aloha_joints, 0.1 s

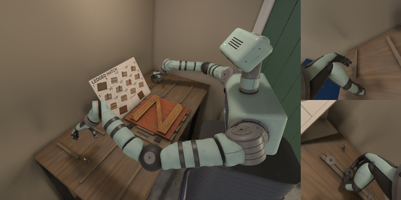R joints 40 72 -23 78 76 -63 43, 606 -511 27, 3 -1 -100, 97 -24 3, 12, tips 14 21 90, 14 56 92, 5 37 56. L joints 78 35 -33 59 58 -96 76, 740 240 108, 1 1 -100, -93 -37 -1, 74, tips 12 4 104, 18 -82 105, 3 -83 105. Torso joints 164. Base. Camera 299 632 713, 23 -76 -60, -95 -30 1
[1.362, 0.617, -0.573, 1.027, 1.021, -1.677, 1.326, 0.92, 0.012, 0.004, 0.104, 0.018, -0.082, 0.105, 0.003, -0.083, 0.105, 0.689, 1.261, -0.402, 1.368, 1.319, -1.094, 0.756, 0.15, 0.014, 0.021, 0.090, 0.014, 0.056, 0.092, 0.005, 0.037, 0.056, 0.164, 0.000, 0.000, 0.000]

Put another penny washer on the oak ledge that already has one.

[1.362, 0.617, -0.573, 1.027, 1.021, -1.676, 1.326, 0.92, 0.012, 0.004, 0.104, 0.018, -0.082, 0.105, 0.003, -0.083, 0.105, 0.716, 1.323, -0.390, 1.478, 1.374, -1.199, 0.855, 0.00, 0.014, 0.024, 0.089, 0.015, 0.051, 0.090, 0.005, 0.036, 0.056, 0.164, 0.000, 0.000, 0.000]
